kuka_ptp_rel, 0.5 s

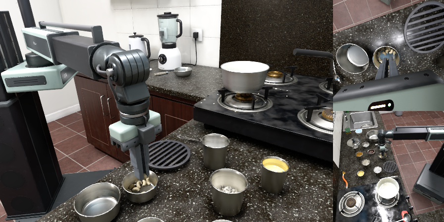R joints 57 273 0 -90 -7, 489 -661 61, 1 0 -100, 76 65 0, 7. Torso joints 657. Camera 527 -1128 429, 6 91 -41, 100 -9 -5

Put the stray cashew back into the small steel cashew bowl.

GRIP(8.2)
SET_torso({t1 -8.4})
